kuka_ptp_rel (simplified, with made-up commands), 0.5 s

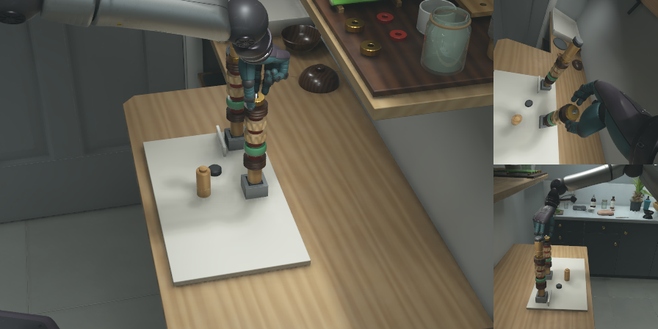R joints 21 57 49 66 -6 56 -71, 646 148 240, 0 -1 -100, 17 99 -1, 41, tips 15 19 125, 24 75 125, 6 75 126, -10 40 66, -21 39 59. Torso joints 767. Base. Camera 815 -1092 1061, -12 78 -62, 99 15 1

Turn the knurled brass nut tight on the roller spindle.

PTP_REL {A1 -1.07, A2 1.30, A3 0.46, A4 -2.80, A5 -0.94, A6 3.99, A7 -3.48}
GRIP(40.6)
